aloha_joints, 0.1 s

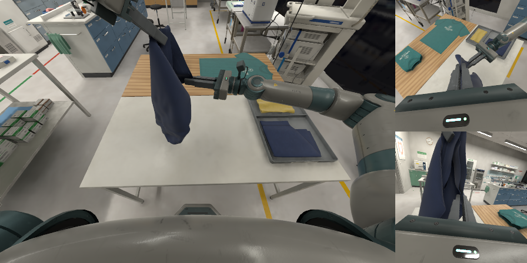R joints 75 44 -86 114 -35 5 -68, 611 38 1216, 28 96 -6, 96 -28 0, 9. L joints 134 49 -107 122 -78 50 30, 576 108 1377, 49 -50 -71, -72 -70 0, 5. Torso joints 820. Base. Head 0 54. Camera 129 0 1534, 58 0 -82, 0 -100 0
[2.342, 0.853, -1.862, 2.125, -1.364, 0.875, 0.530, 0.04, 1.303, 0.770, -1.499, 1.992, -0.614, 0.079, -1.186, 0.07, 0.820, 0.000, 0.000, 0.000, 0.000, 0.951]

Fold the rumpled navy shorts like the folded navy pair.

[2.321, 0.868, -1.847, 2.110, -1.324, 0.874, 0.446, 0.00, 1.440, 0.802, -1.596, 1.991, -0.594, 0.131, -1.129, 0.05, 0.820, 0.000, 0.000, 0.000, -0.001, 0.951]
